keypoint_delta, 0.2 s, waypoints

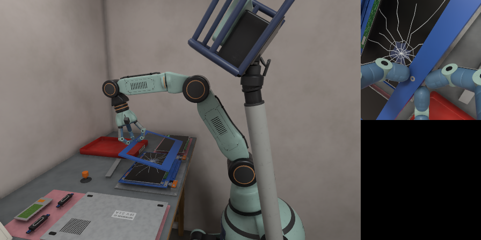R -198 323 813, 31 95 -5, -93 31 17, 17, tips 0 -23 134, 10 8 130, -11 8 130. Base. Camera 435, 0 26 97, 100 -2 0

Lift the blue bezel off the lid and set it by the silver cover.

R491500480485504502511496498t500506496i500497499m500499500 B499500500
